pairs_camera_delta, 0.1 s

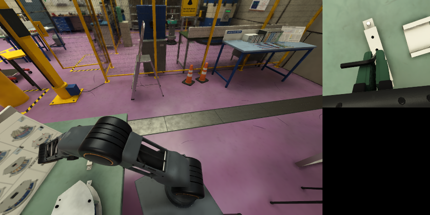R -422 224 599, 2 28 96, 100 -3 -1, 5. Base. Camera 675, 0 -71 -71

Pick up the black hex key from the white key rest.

position x=-2 y=+7 z=+6 rotation rx=+1.0 ry=-1.8 rz=+0.3 grip=-5 | base forward=+0 left=+0 turn_left=+0.0
